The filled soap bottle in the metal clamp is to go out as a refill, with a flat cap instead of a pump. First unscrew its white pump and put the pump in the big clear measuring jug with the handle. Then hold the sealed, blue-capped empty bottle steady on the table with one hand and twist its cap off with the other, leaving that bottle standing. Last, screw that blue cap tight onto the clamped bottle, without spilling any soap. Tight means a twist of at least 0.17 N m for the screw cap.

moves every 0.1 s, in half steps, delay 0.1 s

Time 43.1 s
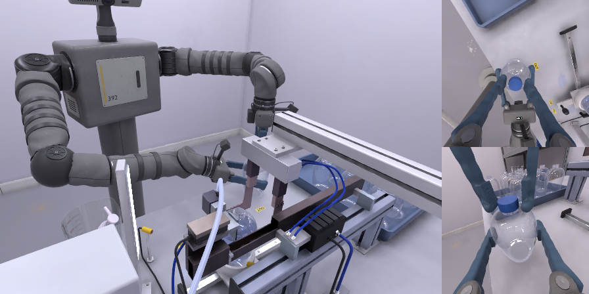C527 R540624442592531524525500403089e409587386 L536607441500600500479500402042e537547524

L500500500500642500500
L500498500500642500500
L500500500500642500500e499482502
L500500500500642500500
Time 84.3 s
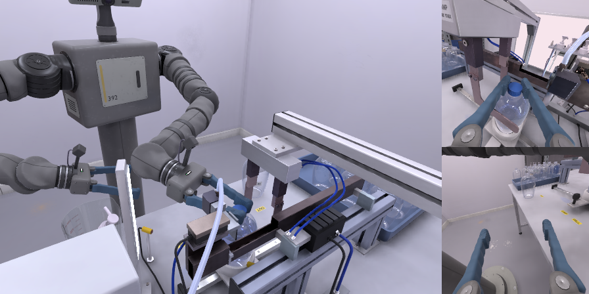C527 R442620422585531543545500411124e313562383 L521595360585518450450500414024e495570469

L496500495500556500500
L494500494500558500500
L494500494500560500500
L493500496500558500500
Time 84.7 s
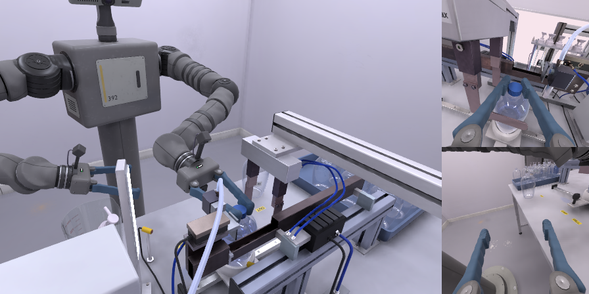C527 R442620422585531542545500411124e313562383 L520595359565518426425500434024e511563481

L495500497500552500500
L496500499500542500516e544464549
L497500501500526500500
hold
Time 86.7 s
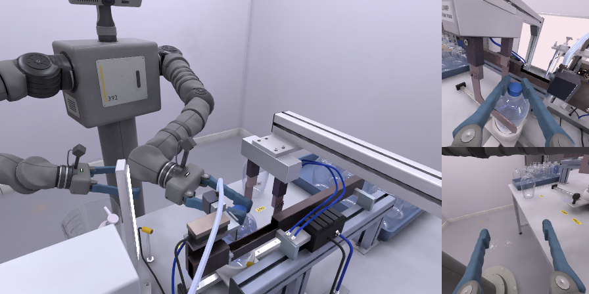C527 R442620422585531542545500411124e313562383 L521595361590518460460500409024e487571465

L498500499500512500500
L499500497500524500500
L498500496500540500500
L496500495500550500500
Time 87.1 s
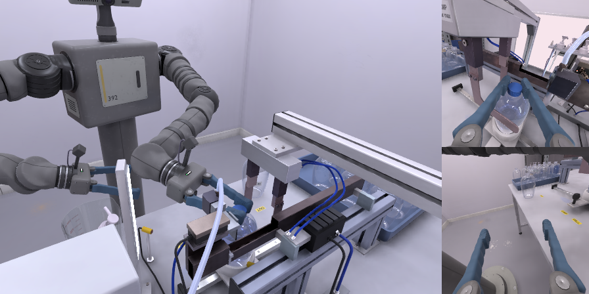C527 R442620422585531543545500411124e313562383 L521595360585518451450500413024e495569469

L496500495500556500500
L494500494500558500500
L493500496500560500500
L495500497500558500500e577448571
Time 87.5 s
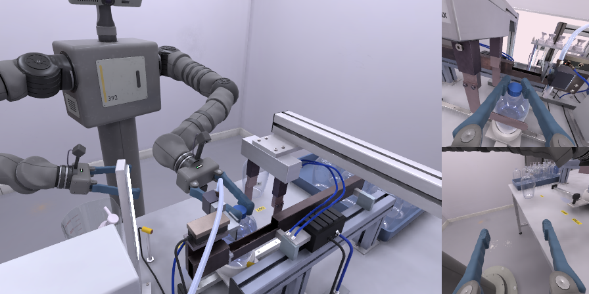C527 R442620422585531542545500411124e313562383 L520595359568517429428500431024e508565477

L494500498500552500500e561452563
L496500499500542500500
hold
L499500502
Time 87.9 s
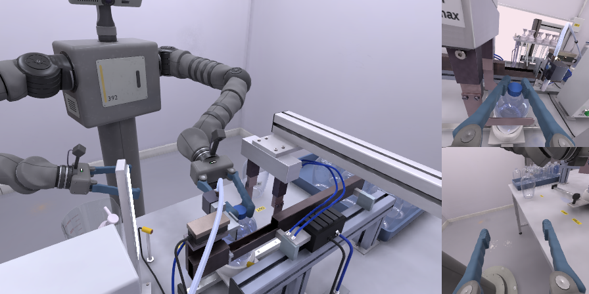C527 R442620422585531542545500411124e313562383 L519595358544517412411500455024e520557489

L501500503500504500500
hold
L501500503
L500500500
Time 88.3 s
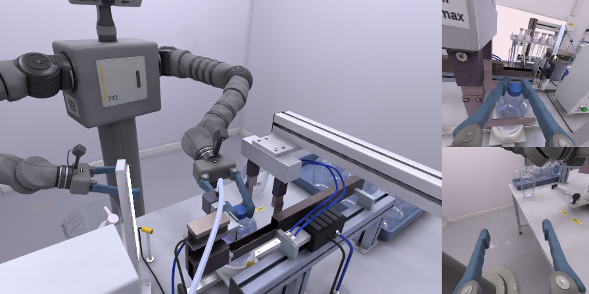C527 R442620422585531543545500411124e313562383 L519595358543517411410500457024e520556490

hold
hold
hold
hold
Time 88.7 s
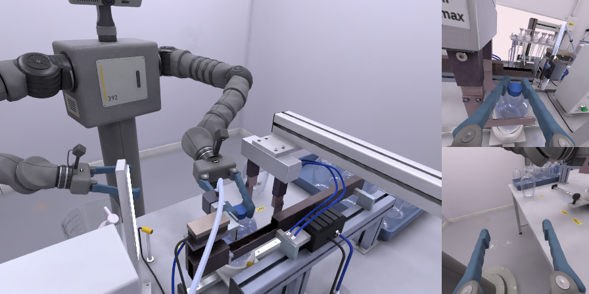C527 R442620422585531543545500411124e313562383 L519595358543517411410500457024e520556489

L500500500500500500516
hold
hold
hold
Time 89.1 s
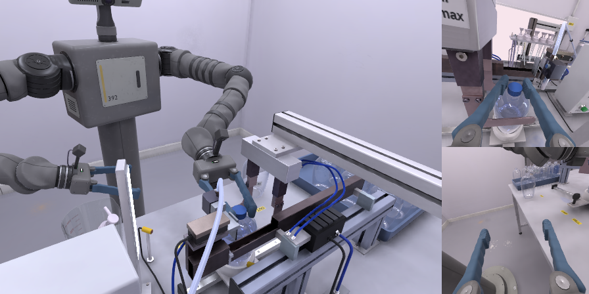C527 R442620422585531542545500411124e313562383 L519595358543517411410500457040e520556489

L502498501500492500500
L503498502499480502500
L505500503499462502500
L507500504500444500500
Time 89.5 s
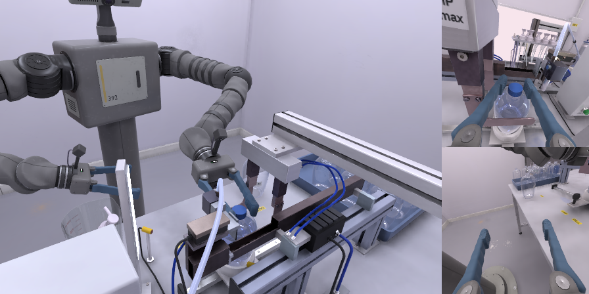C527 R442620422585531542545500411124e313562383 L519595359550517415414500449040e518558487

L507502507500430500500
L506500509500422500500
L503502509500424500500
L500502510502432501500e365536414
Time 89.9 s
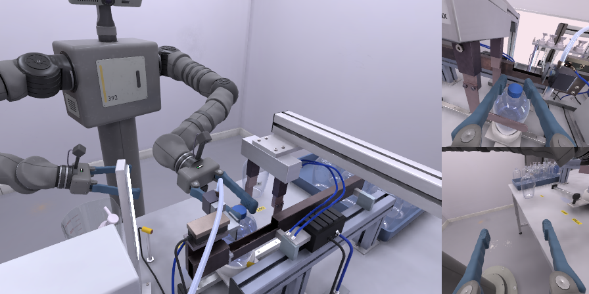C527 R442620422585531542545500411124e313562383 L521595359578517441440499420040e502567473

L500502510503448499460
hold
hold
hold
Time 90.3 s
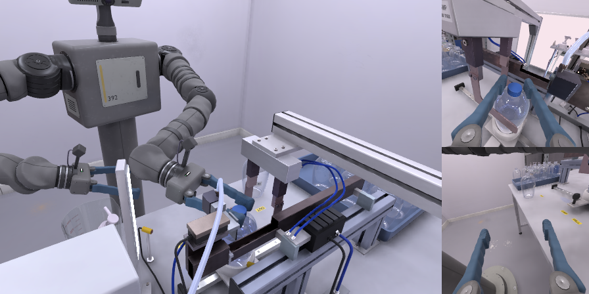C527 R442620422585531542545500411124e313562383 L521595361590518460459500409038e488570465

hold
hold
L500500500500504500500
L498500499500514500500
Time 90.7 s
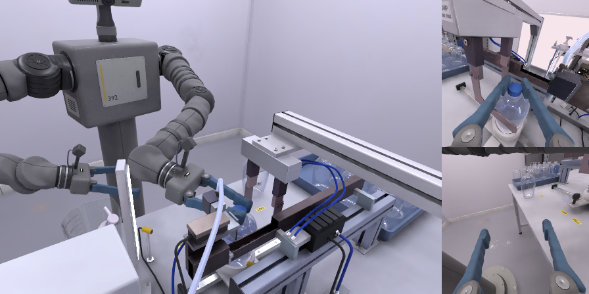C527 R442620422585531542545500411124e313562383 L521595361590518460459500409024e488570465

L498500496498528499500
L496498495498544499500
L496500495498552499500
L496500495500558500500
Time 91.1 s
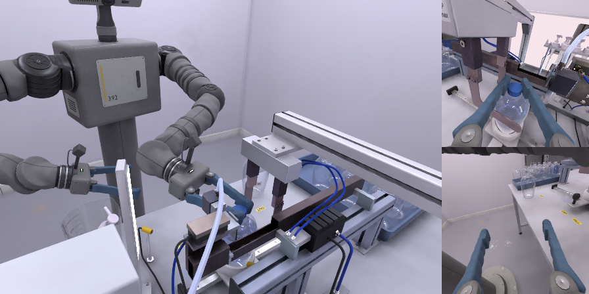C527 R442620422585531543545500411124e313562383 L520595360580518442442500419024e501567472

L493500496500558500500
L493500496500560500500
L494500498500556500500
L494500498500550500500e556456560
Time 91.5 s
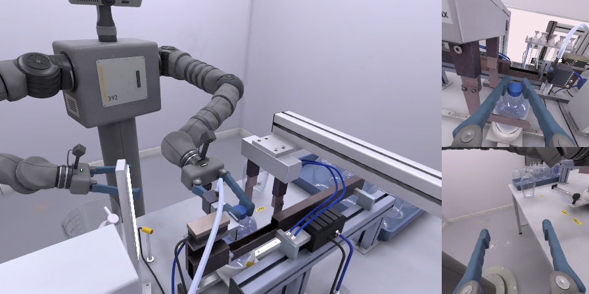C527 R442620422585531542545500411124e313562383 L519595359557517420418500442024e515560484

L496500499500538500516
hold
hold
hold
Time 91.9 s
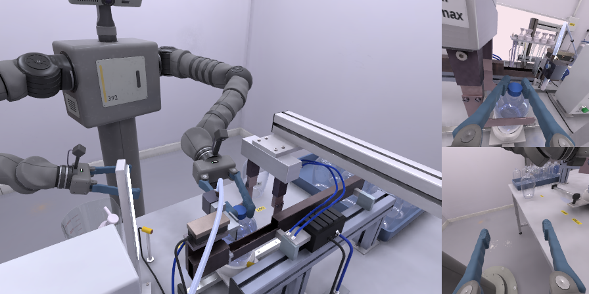C527 R442620422585531542545500411124e313562383 L519595359543517411410500457041e520556489

hold
hold
L502500501500494500500
L503500502500480500500
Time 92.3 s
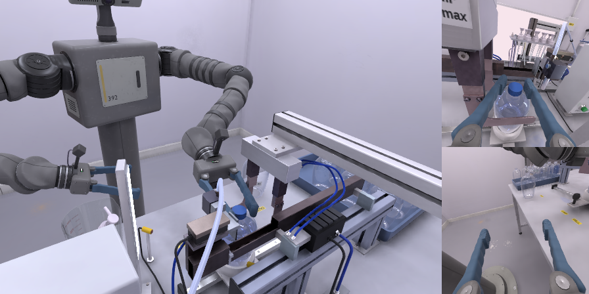C527 R442620422585531542545500411124e313562383 L519595359543517412410500456041e520556489

L503500502500462500500
L505500503500442500500
L507500504500430500500
L507500507500422500500
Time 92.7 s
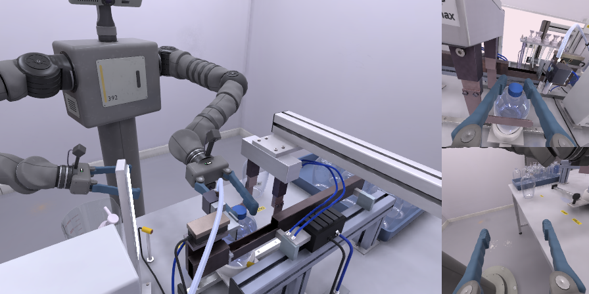C527 R442620422585531542545500411124e313562383 L520595359564517425424500435041e512562481

L503500509500424500500e369550404
L500502510502432501500
L499502509500448500460
L500502507
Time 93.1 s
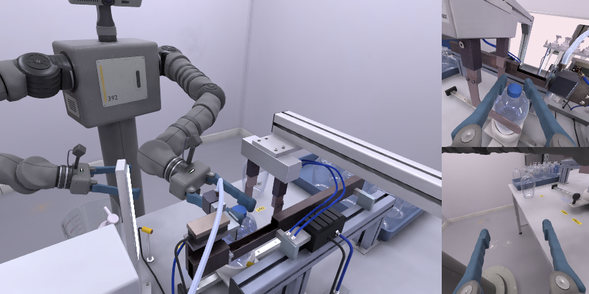C527 R442620422585531542545500411124e313562383 L521595360587518455454500411041e492569467

hold
hold
L499500502500498500500
hold
